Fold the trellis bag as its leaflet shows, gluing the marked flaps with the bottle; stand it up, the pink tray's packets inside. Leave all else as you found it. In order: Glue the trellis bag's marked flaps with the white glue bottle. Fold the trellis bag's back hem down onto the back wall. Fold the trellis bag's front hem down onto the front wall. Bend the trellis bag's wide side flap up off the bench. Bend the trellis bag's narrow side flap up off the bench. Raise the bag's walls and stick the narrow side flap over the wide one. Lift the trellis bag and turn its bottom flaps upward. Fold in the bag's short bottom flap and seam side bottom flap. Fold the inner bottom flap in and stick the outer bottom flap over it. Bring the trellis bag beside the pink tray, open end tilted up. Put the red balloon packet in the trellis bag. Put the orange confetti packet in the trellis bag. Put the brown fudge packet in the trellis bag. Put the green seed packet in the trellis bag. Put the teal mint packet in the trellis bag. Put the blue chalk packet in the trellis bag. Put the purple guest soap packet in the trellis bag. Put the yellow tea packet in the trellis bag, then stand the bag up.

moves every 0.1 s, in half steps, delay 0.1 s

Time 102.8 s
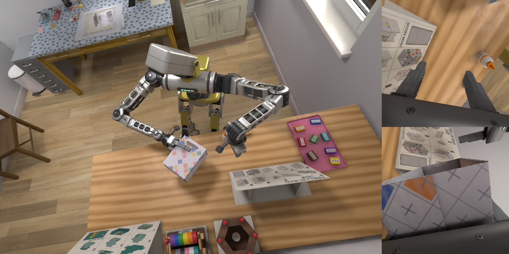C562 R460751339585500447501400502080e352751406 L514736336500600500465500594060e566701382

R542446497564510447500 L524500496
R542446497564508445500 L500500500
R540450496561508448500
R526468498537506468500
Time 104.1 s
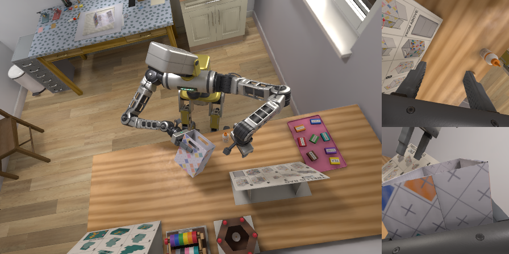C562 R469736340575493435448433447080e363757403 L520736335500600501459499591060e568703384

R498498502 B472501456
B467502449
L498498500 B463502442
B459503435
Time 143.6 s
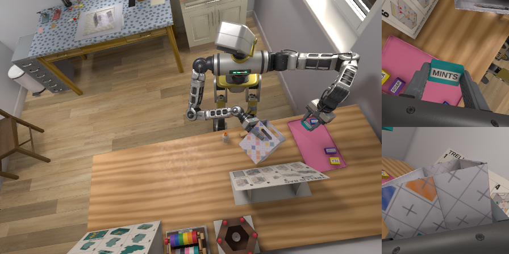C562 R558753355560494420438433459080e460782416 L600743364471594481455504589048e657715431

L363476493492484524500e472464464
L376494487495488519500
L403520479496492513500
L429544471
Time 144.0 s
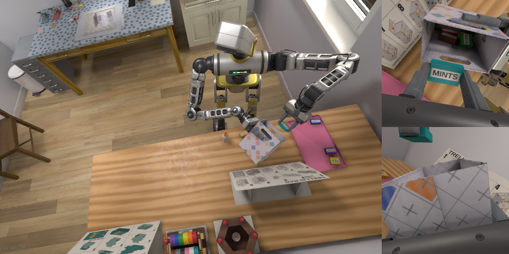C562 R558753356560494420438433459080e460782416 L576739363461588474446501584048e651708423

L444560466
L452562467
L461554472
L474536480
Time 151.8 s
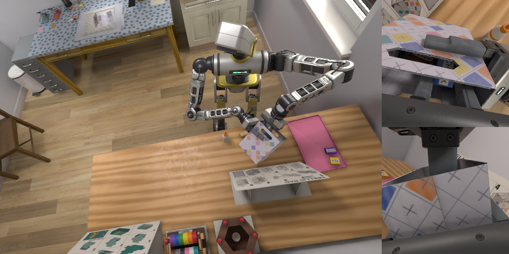C562 R558753355560494420438433459080e460782416 L553754363458587473445500583031e640705410

L500498500
hold
L505494503
L525466516
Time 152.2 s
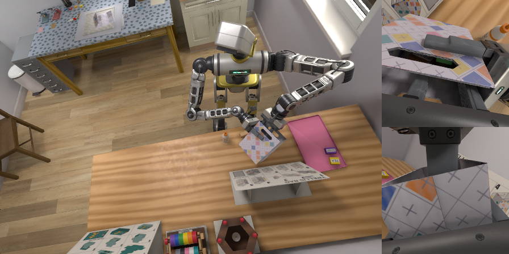C562 R558753355560494420438433459080e460782416 L553754363458587473445500583042e640705411

L549436531500500500506
L566430532500502498500
L574444521499506496500
L591476489502512488500
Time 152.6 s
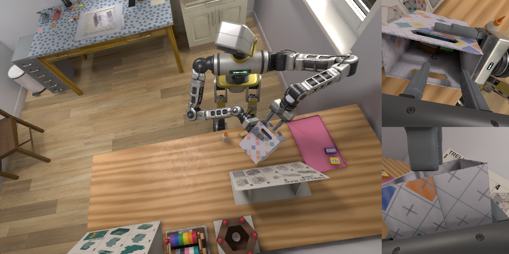C562 R558753356560494420438433459080e460782416 L562744368458587472445500583048e646705418

L609506462503520481500e519520519
L619524447505524479500e511518508
L620528442505524479500e504512501
L622530442504522477500
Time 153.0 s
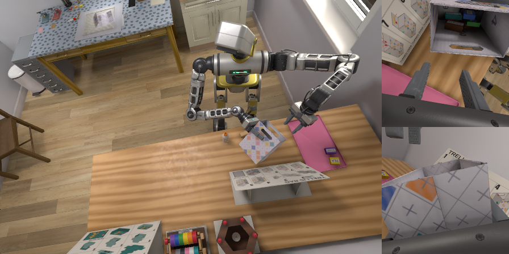C562 R558753355560494420438433459080e460782416 L583742361465591479456504590048e651710424

L622530442502522477500
L618534443502524477500
L616540443504524477500
L611552446504524477500
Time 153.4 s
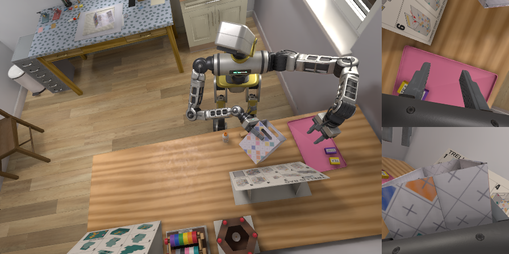C562 R558753355560494420438433459080e460782416 L611750348477597487476507597048e651712421

L603566449505524479500
L596580454507524479500e473512458
L592590455509524478500
L588594456507526481500
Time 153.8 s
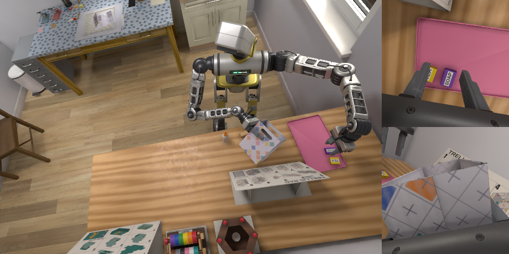C562 R558753355560494420438433459080e460782416 L633764338490599495494504600048e646714414

L583592460507524483500
L553560475504516487500
L518524489
hold
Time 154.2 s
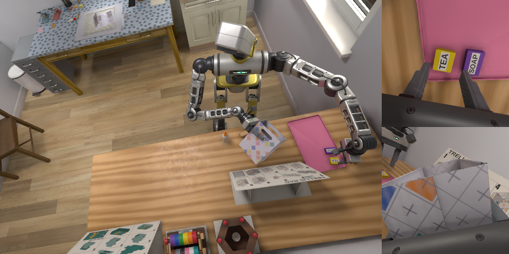C562 R558754355560494420438433459080e460782416 L646779332499600501508500600048e638721403

hold
hold
hold
L499510518500494500500
L498520539500490500500
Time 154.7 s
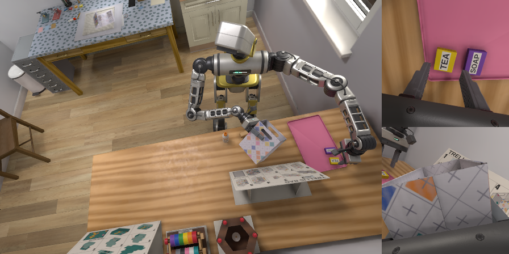C562 R558753355560494420438433459080e460782416 L646779331500600500508500600048e638721403

L498524549500488500500
L495524547500490500500
L495526547500490500500
L495526545500490500497
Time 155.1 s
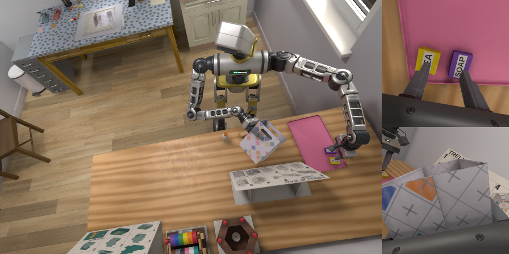C562 R558753355560494420438433459080e460782416 L646784340500600500501500600048e647722412

L497532529500492500500
L500536510500496500497
L500526502
L500508500500502500497
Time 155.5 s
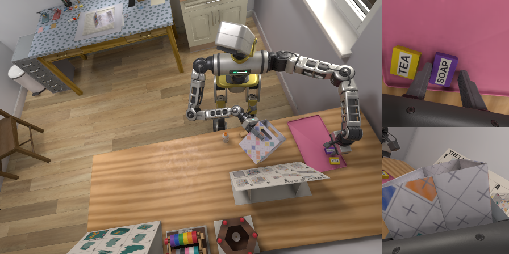C562 R558753355560494420438433459080e460782416 L645790346500600499495501600043e651724418

L500500500
L500500500500500500497
L500500500
L500500500500500500497
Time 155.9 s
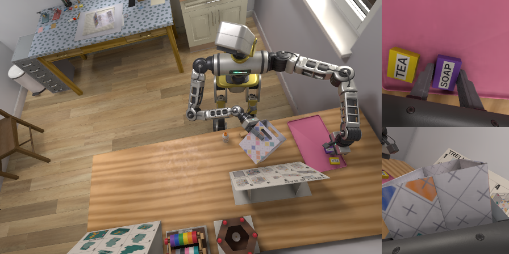C562 R558753355560494420438433459080e460782416 L645792346500600499496501600037e651724418

hold
L500500500500500500497
hold
L500494500
L500464500
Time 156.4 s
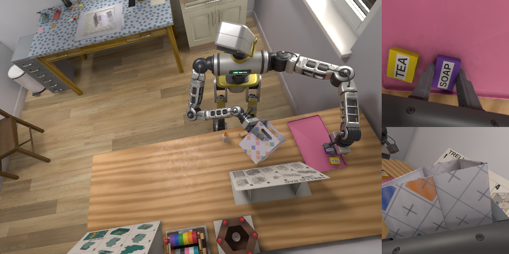C562 R558753355560494420438433459080e460782416 L645792346500600499495501600033e651724418

L500438500e501476504
L500450500
hold
L500500500
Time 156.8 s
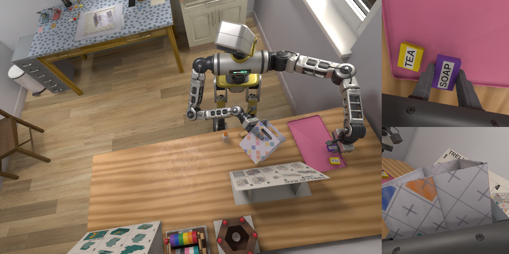C562 R558753356560494420438433459080e460782416 L645782346500600499496501600033e651721418

hold
L494492501500498502500
L472456504497492509500
L447414508492484515500
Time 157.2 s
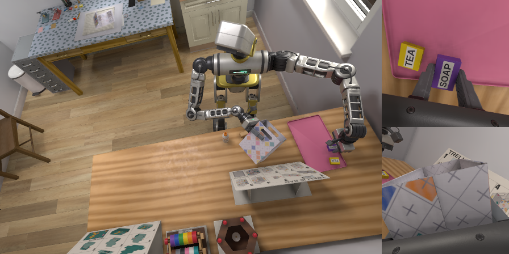C562 R558753355560494420438433459080e460782416 L645782346500600500495500600033e651721418

L435392512491480518500
L433394513491478518500
L427402514493478517500
L419412515493480519500e500476512
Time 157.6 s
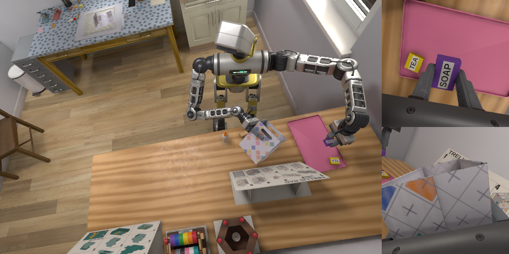C562 R558753355560494420438433459080e460782416 L633762349489599493481505598033e653717423

L409426516493480519500e497474509
L400440518493480521500
L390456522495480521500
L382468523495480521500
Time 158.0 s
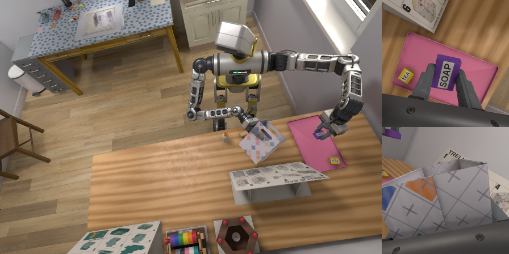C562 R558753355560494420438433459080e460782416 L614746352477596485466507594033e653712425

L378474523496482523500
L376476524496482523500e491484491
L380482521495480521500e486480486
L387492514497482521500e481478481
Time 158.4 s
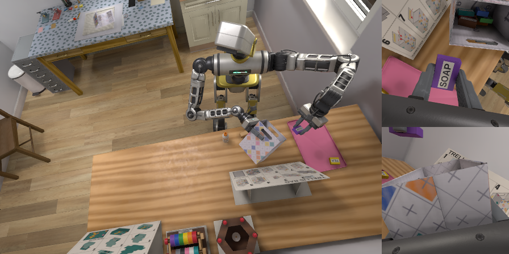C562 R558753355560494420438433459080e460782416 L592740357466592478454504589033e651710424

L411516498498488514500
L436540482
L451556473
L457556470
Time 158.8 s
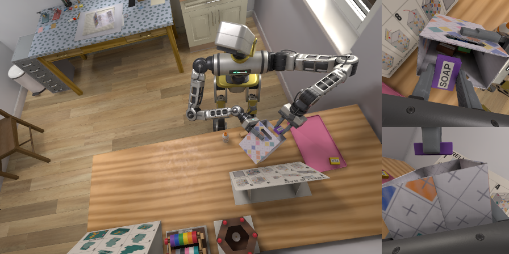C562 R558753355560494420438433459080e460782416 L570741359459587473445500583033e647707418

L463552473
L470542478
L482524489
hold
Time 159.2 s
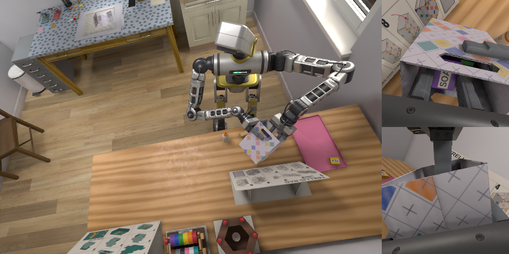C562 R558753355560494420438433459080e460782416 L561752353458587473445500583033e641708411

L500500500
hold
L500500500500500500511
hold
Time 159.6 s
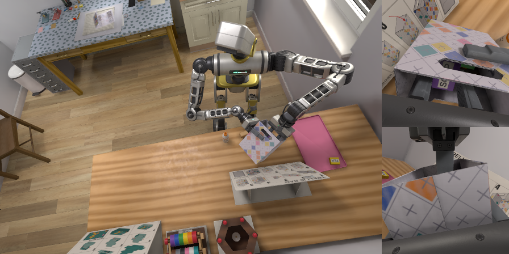C562 R558753355560494420438433459080e460782416 L560754352458587473445500583036e641708410

hold
hold
L505496503
L525470514
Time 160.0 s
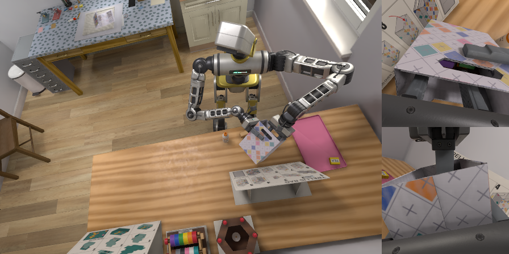C562 R558753355560494420438433459080e460782416 L560754352458587473445500583044e641708410

L545440529500500500513
L558430533
L563442526502498500500
L581472499510486496500e524500535
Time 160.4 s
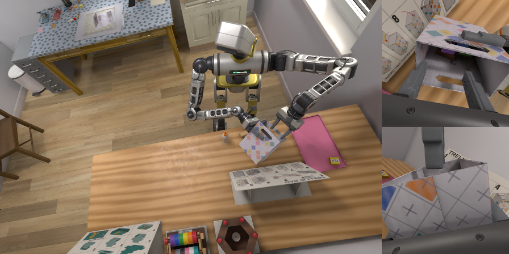C562 R558753356560494420438433459080e460782416 L568744357458587472445500583057e646708417

L599500476517474491500
L611520462521468491500
L614528455523466490500
L614530455523466490500
